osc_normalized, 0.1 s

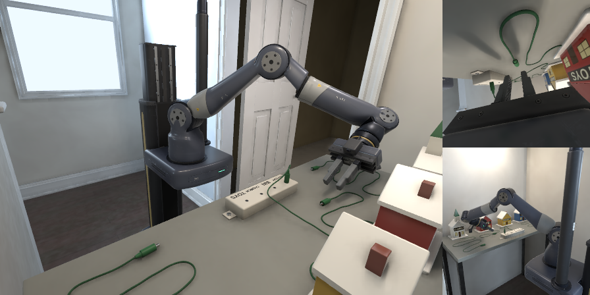R 589 111 52, -6 -80 -59, 100 -7 0, 23. Base. Camera 797 -436 309, -73 61 -33, 63 77 3

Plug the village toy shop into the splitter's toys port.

[0.000, 0.000, 0.000, 0.000, 0.000, 0.000, 0.58, 0.000, 0.000, 0.000]
